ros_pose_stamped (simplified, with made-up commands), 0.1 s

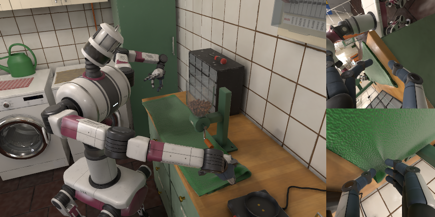R 781 -15 917, 15 67 -73, -57 66 49, 20, tips 0 -20 145, 23 19 147, 0 18 147, -23 19 146. L 97 574 927, 16 -77 -62, 27 64 -72, 35, tips 0 27 145, 23 -102 129, 0 -26 146, -23 -103 129. Camera 920 -774 1640, -43 76 -49, 88 47 -6
right_pose: {position: {x: 0.7814, y: -0.0145, z: 0.9172}, orientation: {x: -0.257, y: 0.894, z: 0.323, w: 0.176}}
right_gripper: {position: 0.0202}
right_thumb: {thumb_x: 0.0000, thumb_y: -0.0199, thumb_z: 0.1451}
right_index: {index_x: 0.0230, index_y: 0.0189, index_z: 0.1468}
right_middle: {middle_x: 0.0000, middle_y: 0.0180, middle_z: 0.1466}
right_ring: {ring_x: -0.0230, ring_y: 0.0185, ring_z: 0.1464}
left_pose: {position: {x: 0.0971, y: 0.5744, z: 0.9275}, orientation: {x: 0.088, y: 0.895, z: -0.416, w: 0.133}}
left_gripper: {position: 0.0350}
left_thumb: {thumb_x: 0.0000, thumb_y: 0.0268, thumb_z: 0.1450}
left_index: {index_x: 0.0230, index_y: -0.1021, index_z: 0.1293}
left_middle: {middle_x: 0.0000, middle_y: -0.0259, middle_z: 0.1464}
left_ring: {ring_x: -0.0230, ring_y: -0.1026, ring_z: 0.1292}

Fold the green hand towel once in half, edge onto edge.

right_pose: {position: {x: 0.7778, y: -0.0195, z: 0.9242}, orientation: {x: -0.258, y: 0.894, z: 0.322, w: 0.175}}
right_gripper: {position: 0.0201}
right_thumb: {thumb_x: 0.0000, thumb_y: -0.0200, thumb_z: 0.1451}
right_index: {index_x: 0.0230, index_y: 0.0193, index_z: 0.1470}
right_middle: {middle_x: 0.0000, middle_y: 0.0187, middle_z: 0.1464}
right_ring: {ring_x: -0.0230, ring_y: 0.0187, ring_z: 0.1463}
left_pose: {position: {x: 0.0969, y: 0.5741, z: 0.9275}, orientation: {x: 0.088, y: 0.895, z: -0.416, w: 0.133}}
left_gripper: {position: 0.0349}
left_thumb: {thumb_x: 0.0000, thumb_y: 0.0267, thumb_z: 0.1449}
left_index: {index_x: 0.0230, index_y: -0.1024, index_z: 0.1291}
left_middle: {middle_x: 0.0000, middle_y: -0.0252, middle_z: 0.1464}
left_ring: {ring_x: -0.0230, ring_y: -0.1026, ring_z: 0.1294}
